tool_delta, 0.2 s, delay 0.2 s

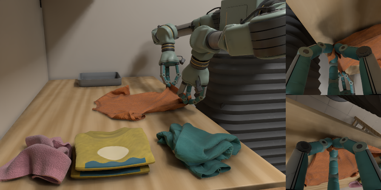R 122 246 1169, 5 94 -33, 12 -33 -94, 1, tips 0 -10 145, 7 2 143, -7 5 144. L 162 252 926, -12 90 41, -89 8 -45, 2, tips 0 10 144, 7 -4 143, -8 -4 144. Base. Camera 289, 0 24 97, 100 0 0

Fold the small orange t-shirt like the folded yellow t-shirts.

R500493504495501484520t500522485i474486479m526484479 L503500501500500499515t500480487i475515479m526514479 B500500500
